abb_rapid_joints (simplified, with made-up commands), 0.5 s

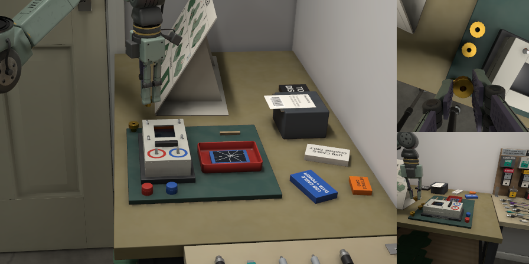R joints -32 112 70 119 61 95 -92, 537 -213 115, 0 0 -100, -2 -100 0, 22. Torso joints 542. Camera -84 -1502 767, 45 76 -47, 87 -50 2
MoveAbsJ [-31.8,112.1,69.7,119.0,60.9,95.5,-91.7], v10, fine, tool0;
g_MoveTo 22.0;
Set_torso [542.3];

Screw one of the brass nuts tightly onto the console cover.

MoveAbsJ [-21.8,114.3,71.1,116.3,59.9,94.7,-148.4], v150, fine, tool0;
g_MoveTo 0.4;
